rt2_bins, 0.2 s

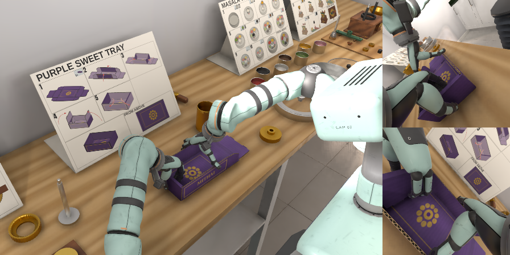R 515 -71 27, -25 2 -97, 97 -2 -25, 81, tips 14 -32 88, 18 110 89, 3 111 91. L 522 44 21, 0 -2 -100, 3 100 -2, 29, tips 13 -19 105, 18 -61 106, 3 -61 105. Base. Camera 45 518 784, 51 -58 -64, -72 -69 4

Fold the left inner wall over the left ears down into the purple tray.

0 128 128 128 128 128 128 0 128 128 128 128 128 128 128 128 128 128 130 128 132 128 128 202 128 122 126 128 136 126 128 131 127 128 128 128
